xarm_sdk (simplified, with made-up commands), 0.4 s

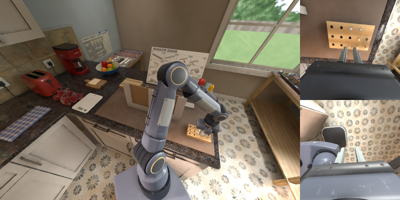R 201 -331 1125, -1 0 -100, 0 -100 0, 32. L 434 210 986, 0 -1 -100, 70 -71 1, 18. Base. Head 65 45. Camera 6 73 1594, 30 65 -70, 91 -42 0
right.set_servo_cartesian([201.5, -330.8, 1125.3, -179.8, 0.5, 0.0])
right.set_gripper_position(250)
left.set_servo_cartesian([433.9, 210.2, 986.5, 179.6, 0.1, 44.6])
left.set_gripper_position(142)
base.move(0.0, 0.0, 0.0)
head.move(65.2, 44.8)

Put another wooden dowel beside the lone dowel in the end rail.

right.set_servo_cartesian([201.5, -330.8, 1125.3, -179.8, 0.4, 0.0])
left.set_servo_cartesian([433.7, 212.6, 986.4, 179.6, 0.1, 44.6])
head.move(65.1, 44.8)
